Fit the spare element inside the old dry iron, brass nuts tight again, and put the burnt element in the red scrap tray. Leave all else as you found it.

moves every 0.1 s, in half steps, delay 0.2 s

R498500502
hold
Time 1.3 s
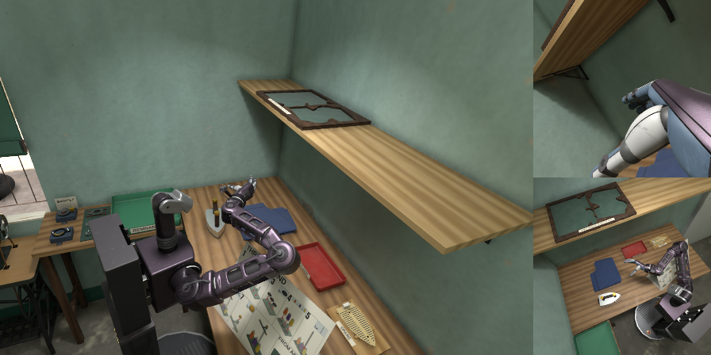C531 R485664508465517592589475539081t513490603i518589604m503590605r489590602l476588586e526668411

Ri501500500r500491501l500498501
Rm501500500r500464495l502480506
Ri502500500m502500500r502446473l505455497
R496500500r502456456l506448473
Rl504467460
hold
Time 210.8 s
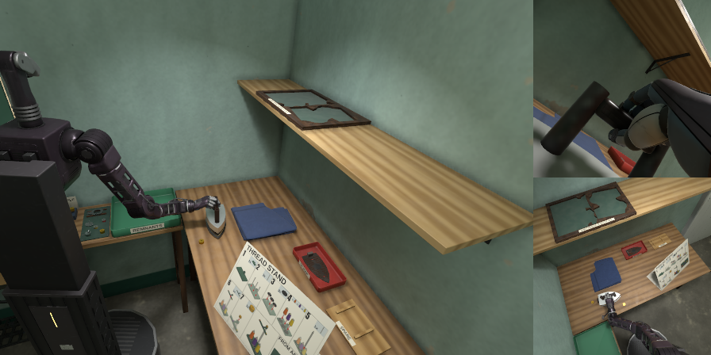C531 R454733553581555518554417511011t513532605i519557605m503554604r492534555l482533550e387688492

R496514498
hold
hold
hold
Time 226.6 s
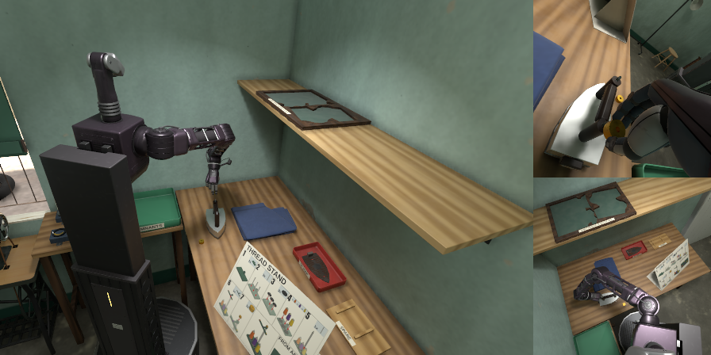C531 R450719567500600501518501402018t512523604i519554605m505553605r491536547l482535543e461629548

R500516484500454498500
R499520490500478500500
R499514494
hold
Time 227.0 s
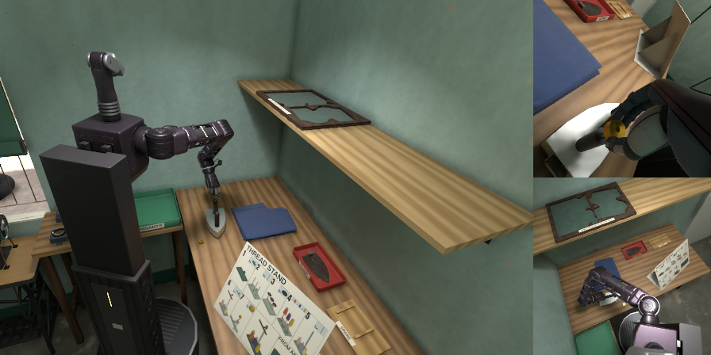C531 R450722564500600500552500415018t512523604i519554605m505553605r491536547l482535543e460627549

hold
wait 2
R498502496
R497506494
R498508496
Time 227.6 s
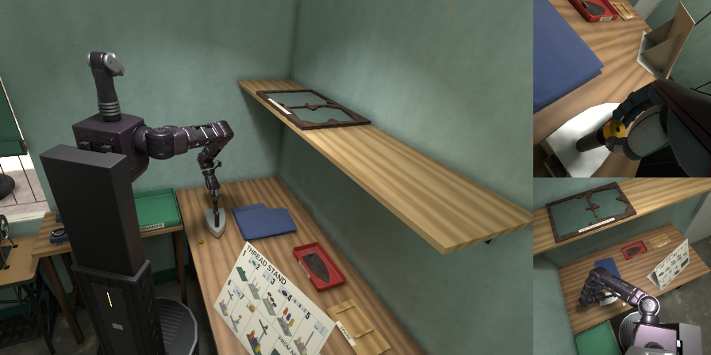C531 R450723564500600500552500415018t512523604i519554605m505553605r491536547l482535543e460628549

R498508498
R496506498
R496506498
R498508498
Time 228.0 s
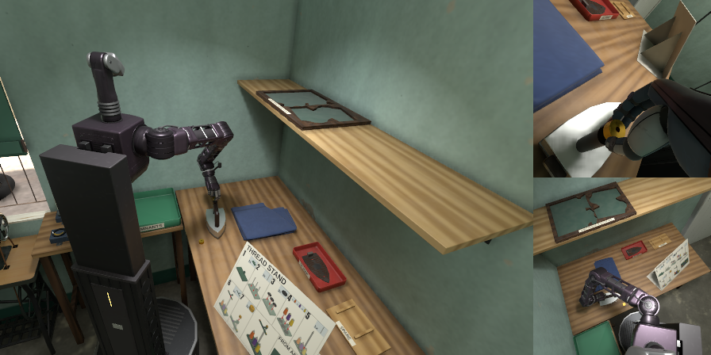C531 R450725563500600500552500415018t512523604i519554605m505553605r491536547l482535543e459629549

R498508498
R498508498
R498506498
hold
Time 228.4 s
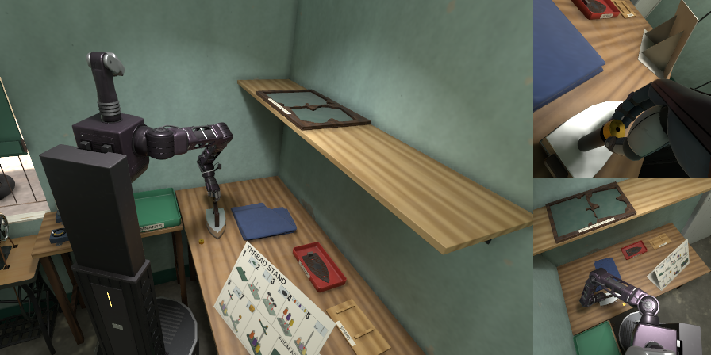C531 R450726563500600500552500415018t512523604i519554605m505553605r491536547l482535543e458631549

Rt501513497i500496500m500493497
hold
R498498498
hold
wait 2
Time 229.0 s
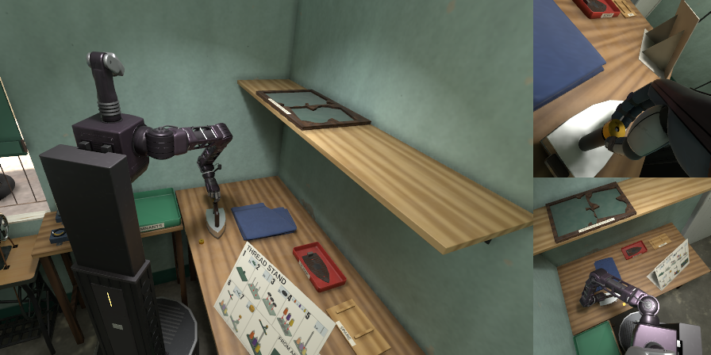C531 R450727563500600500552500415018t513522604i520554606m505552605r491536547l482535543e458631549

hold
R498500496500518500500
R498500498500538500500i499495498
R498500498500570500500
R498500498500594500500
R498500498498608500500
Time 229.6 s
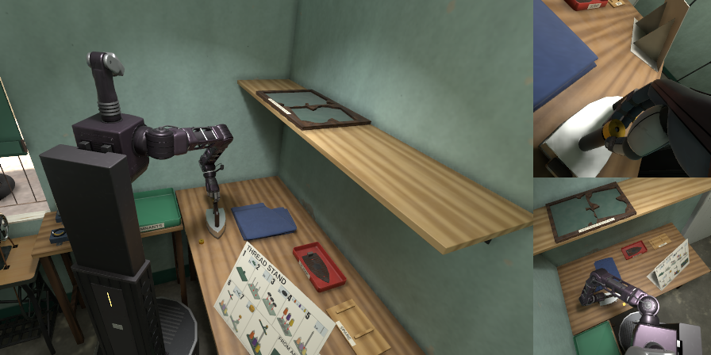C531 R450727563500600500530500405018t512522605i520553605m505552605r491536547l482535543e460633548

R498500498498612500500
R498500498500612500500
R498500498500610500500
R498500496500612500500e550500448
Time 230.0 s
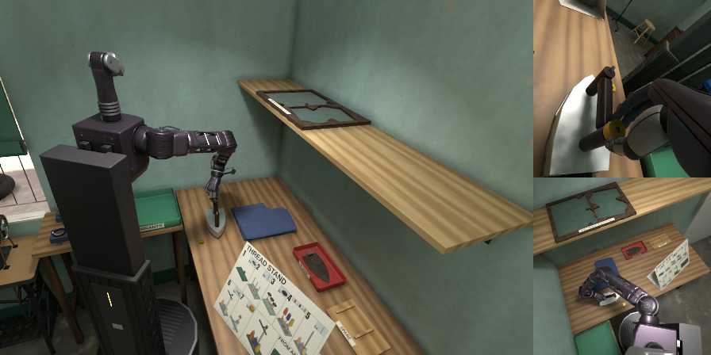C531 R450727564500600500457500410018t512522604i520553605m505552605r491536547l482535543e466637541

R498500496500612500500
R500500496500612500500
R500500496500612500500t503513496i499496499
R498502496500612500500
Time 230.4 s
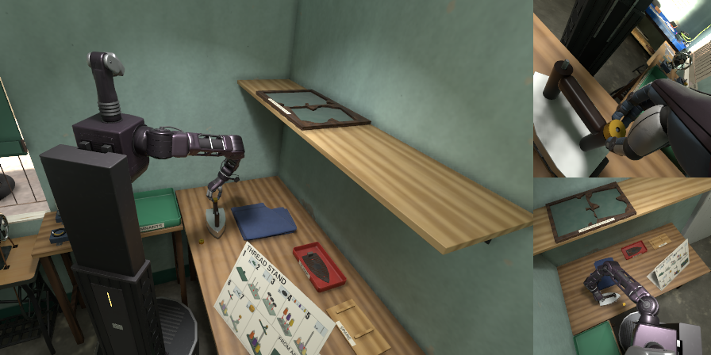C531 R450727564500600499406499465018t511522604i520553605m505553605r491536547l482535543e477636530

R498502496502612500500
R498500496502612500500
R498500496500610500500
R498500496500612502500
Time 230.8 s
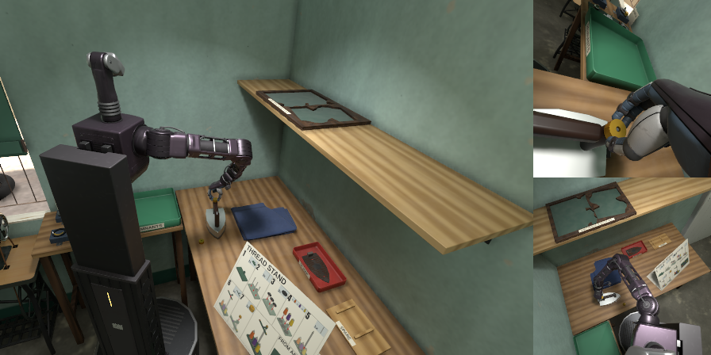C531 R450727564500600500408500539018t512523604i520554605m505553605r491536547l482535543e485633516

R496500496502612502500e507486489
R496500496502612500500e504506485
R496502496500610498500e501532476
R496502496498610498500
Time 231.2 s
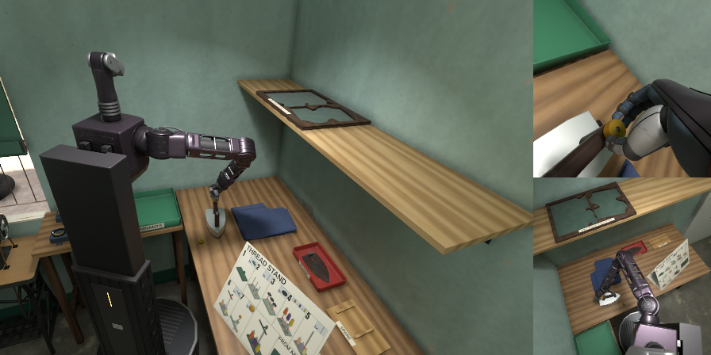C531 R450727564498600501462498592018t513523604i520554605m505553605r491536547l482535543e487630513

R495502495498610500500
R496502496498598500500
R496502496500580500500
R496500496500546498500
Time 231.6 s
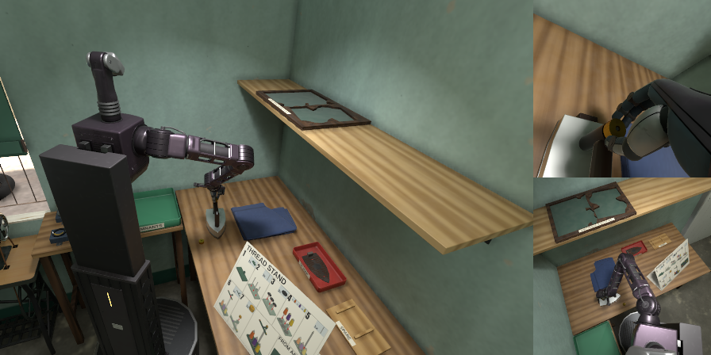C531 R450727564499600501533500594018t513523604i520554605m505553605r491536547l482535543e485639512

Re492508515
hold
R494500497500500500500t500511497i499493498
hold
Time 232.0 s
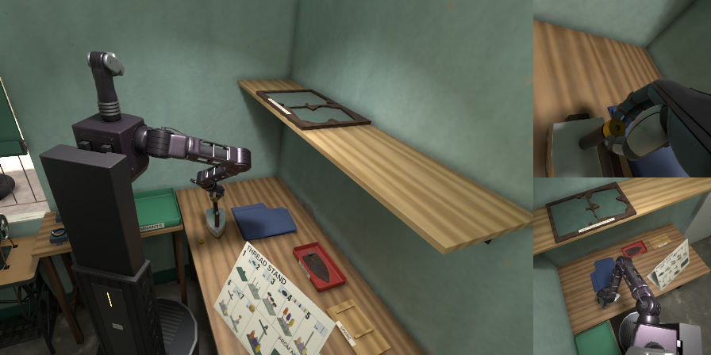C531 R450727564500600501552499585018t514523604i520555605m505553605r491536547l482535543e483641515

hold
R498498498
hold
hold
hold
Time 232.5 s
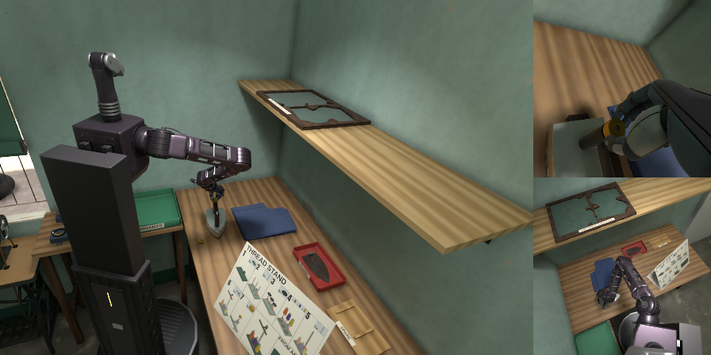C531 R450727564499600501553500585018t514523604i520554605m505553605r491536547l482535543e483641515

R498498498500500500500t499511497
hold
hold
hold
R496500498500492498500t499508498i499495499m500495498
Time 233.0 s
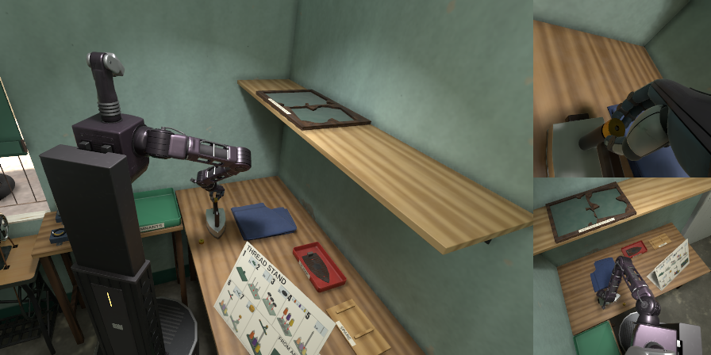C531 R450727564499600501554500584018t514523604i520554605m505553605r491536547l482535543e483641515

R494502497500482498500t500502500i500499500m500498500
R494502497500460498500t500499500i500501500m500501500
R494502497500438500500t500497500i500503500m500503500
R494500499500412500500t500495500i500505500m500505500e519466476
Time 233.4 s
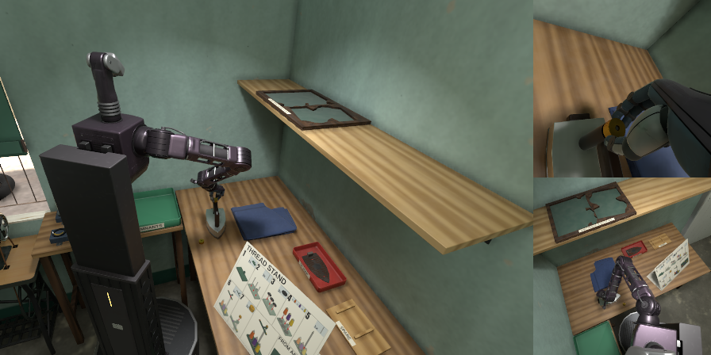C531 R450727564499600501544500590020t514522604i520556606m505554605r491536547l482535543e484640513

R494498499500392500500
R496498498502382500500t500498500
R498498500502378500500m500503500r500499501l500500501
R498498500502380500500
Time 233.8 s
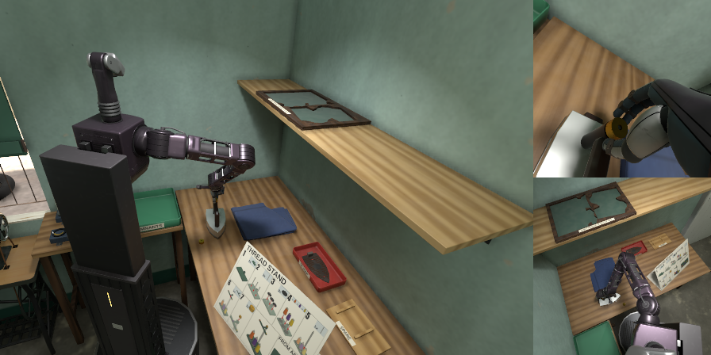C531 R450728563499600500478500597029t514518604i520560606m505558605r491536547l482535543e487634510

R498498500500380500500t499500500r500497503l500499503
R496498500500380500500r500499505e480502549
R496498500500380500500r500499503l501499504e475524545
R498500496498380498500r500500502
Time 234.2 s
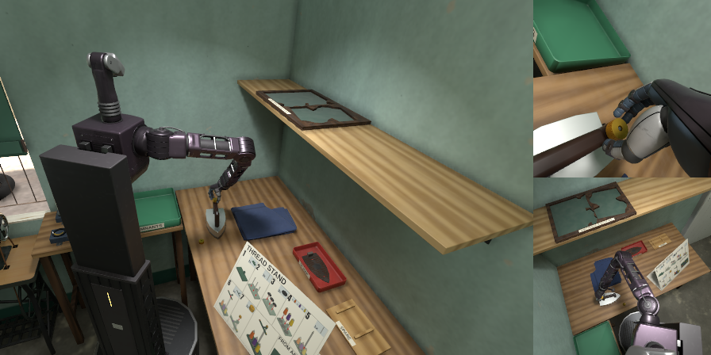C531 R450727564499600501413499550030t513518604i520561606m505561605r491534550l481534546e485630518

R498500496498382498500r500500502l501499502
R496498498498382500500l500499502e451526566
R496498498498382500500r500500502
R496498498500380500500r500500502
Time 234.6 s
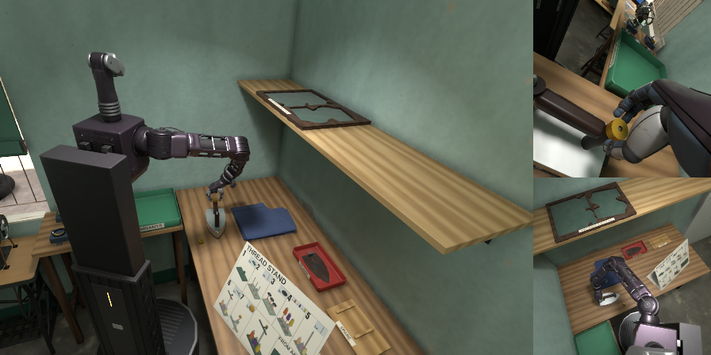C531 R450728563499600501404499471030t513518604i520561606m505561605r491534553l482533549e477635529

R496498498500378498500
R494498499500382498500
R494498501500380498500r500500501
R494500499500380500500
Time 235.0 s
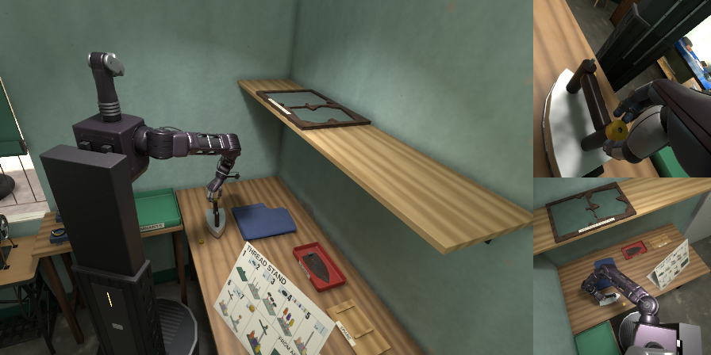C531 R450727563500600500456500410030t513518604i520561606m505561605r492534555l482533550e467637541

R496500498500382500500
R496498498500396498500
R496498498500416498500
R498498498500450500500
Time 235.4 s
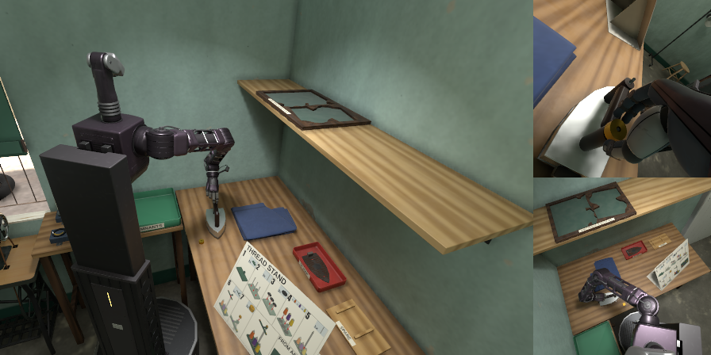C531 R450728564500600500532500405030t513518604i520561606m505561605r492534555l482533550e460634548

R498500498500480500500
hold
hold
R498498498500500500500
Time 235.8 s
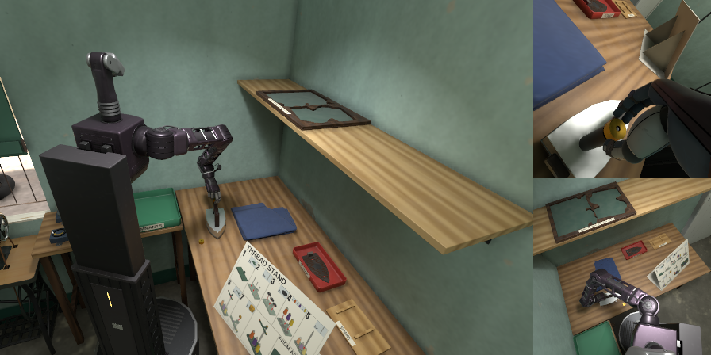C531 R450728564500600500553500415030t513518604i520561606m505561605r492534555l482533550e459633549

Rt500504501i500494500m500495500
hold
Rt499504500i500494500m500495500
Rt499506500i500494500m500495500
Rt500501500i500494500m500495500
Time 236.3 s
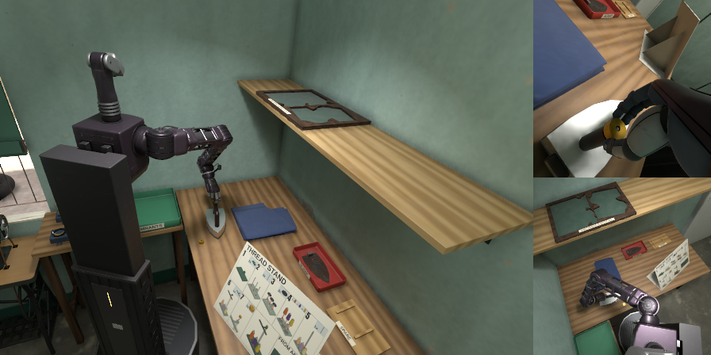C531 R450728563500600500553500415023t513521605i520556606m505557605r492534555l482533550e459633549

Ri500499500m500495500
Rt500505499i499496499m500499499
Rt501512497i499494498m500498498r500500499l501500499
Rt501516496i499492498m500496498r500500497l501500498
Ri499492497m500495498
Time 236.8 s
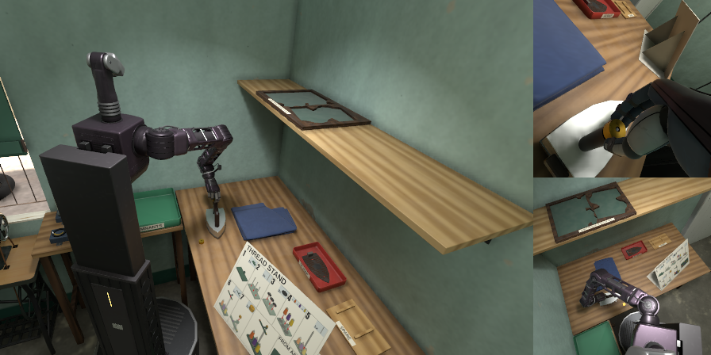C531 R450727563500600500553500415020t513521605i520553606m505553606r492534555l482533550e459633549

R498498498500514500500m500494498l501500498
R498498498500540500500i498491497r500500498l501500498
R498500498500572500500r500500498
R498500500500598500500t502515496r500500498l500500498
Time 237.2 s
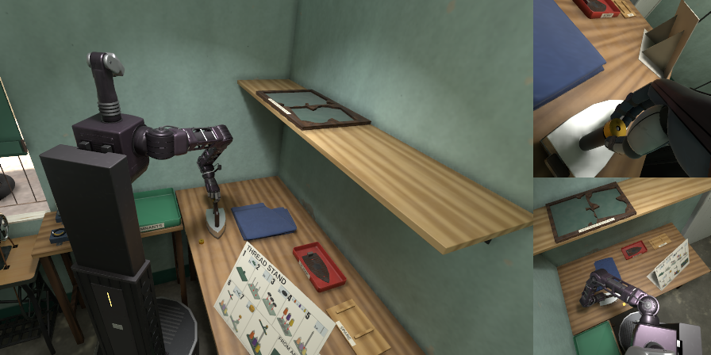C531 R450728564500600500547500412018t512523605i521553606m505553605r492533553l483533547e459633548

R498498498500614500500r500500498l500500498
R498498498500620500500r500500498e536512466
R498498498500620500500r500500498l500501498
R498498498500620500500
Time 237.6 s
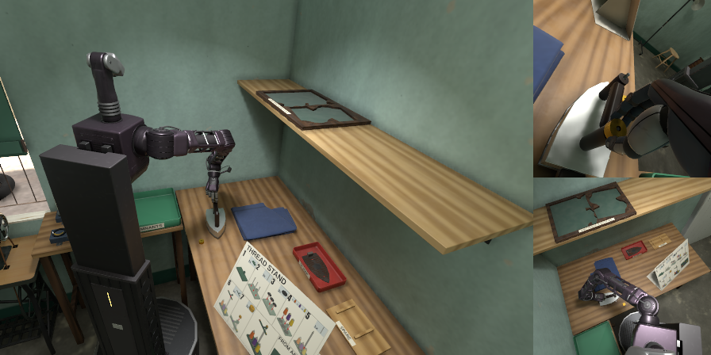C531 R450728564500600500481500402018t512523605i521553606m505553605r492533550l482533545e465637543

R498498498500620500500
R498498498500618500500t503516495r500501499l500501499
R498498498500620500500
R498498498500622500500
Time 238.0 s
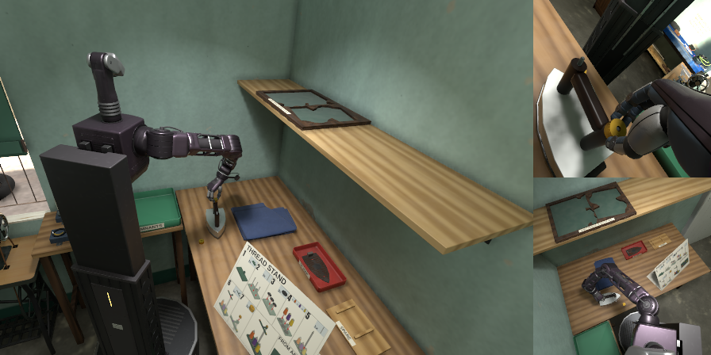C531 R450728564500600500415500447018t511523605i521553606m505553605r492533549l482534543e475637531

R498498498502622502500
R498498496502620500500t504515496m500493497r500501499l500501500e538476433
R496498496502620500500
R496498498500620500500
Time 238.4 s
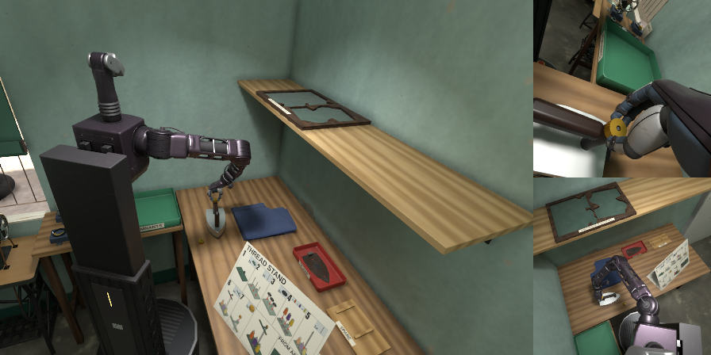C531 R450728564499600500404499526017t512524605i521553606m505554605r492534548l482534543e484634517

R494498499502620502500
R494498499502620502500i498490497r499501500e503504490
R494498499500620500500e503536471
R496498496498620498500
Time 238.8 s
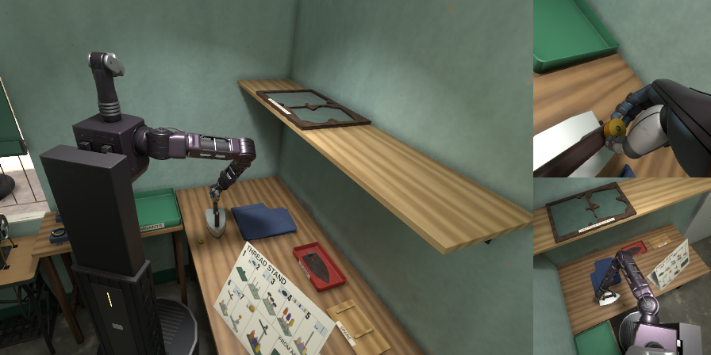C531 R450728564498600501455498589018t513523605i521553606m506553605r492535547l482535543e487630513

R496498496498610498500
R496498496498596498500
R494498497500568498500
R494498499500534498500
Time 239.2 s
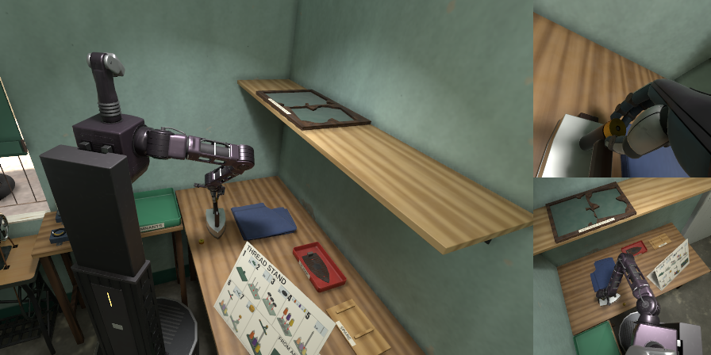C531 R450728564499600501531500595018t513523605i521553606m506553605r491536547l482535543e484640513

hold
R494498499500500500500
hold
R496498498500498500500t502512497i498493498m499495498
